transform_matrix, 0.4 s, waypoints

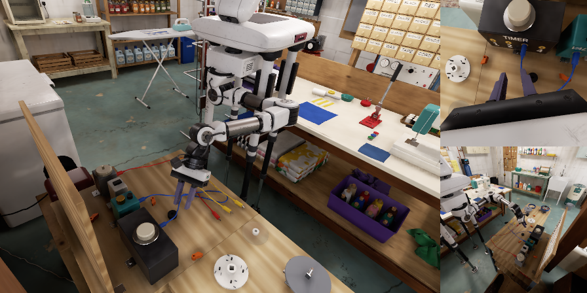R 757 260 108, 50 11 -86, 22 -98 0, 29. Base. Camera 1139 639 710, -68 -46 -58, -61 79 9
matrix: 0.838 0.221 0.499 0.757 0.190 -0.975 0.112 0.260 0.511 0.001 -0.859 0.108; gripper: 0.029
base: 0.000 0.000 0.000

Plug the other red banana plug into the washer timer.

matrix: 0.644 0.663 0.382 0.710 0.568 -0.748 0.342 0.281 0.513 -0.003 -0.859 0.106
